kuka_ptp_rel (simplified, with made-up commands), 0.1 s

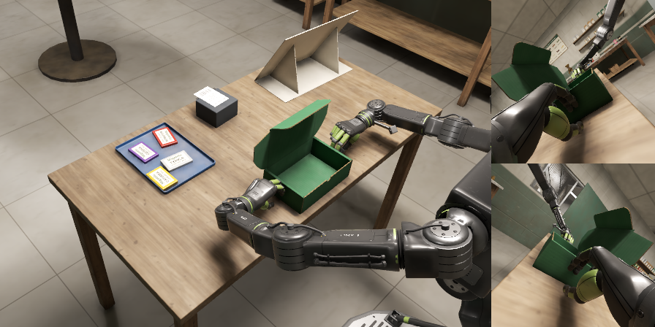R joints 51 32 -49 41 136 -81 -102, 552 -177 839, 5 65 -76, 6 76 65, 29, tips 15 25 125, 24 69 125, 6 69 125, -10 40 67, -21 39 60. L joints 69 34 -103 46 2 69 62, 553 137 832, 6 -65 -76, -6 75 -66, 30, tips 16 -24 124, 23 -69 125, 6 -68 125, -10 -40 66, -21 -39 59. Torso joints 401. Base. Camera -57 936 1921, 50 -53 -69, -70 -71 5

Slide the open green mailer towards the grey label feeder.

R: PTP_REL {A1 0.68, A2 -0.53, A3 -0.35, A4 -1.30, A5 -0.32, A6 -0.95, A7 0.04}
R: GRIP(33.1)
L: PTP_REL {A1 -0.02, A2 0.01, A3 0.01, A4 0.16, A5 -0.01, A6 -0.15, A7 -0.01}
L: GRIP(34.8)
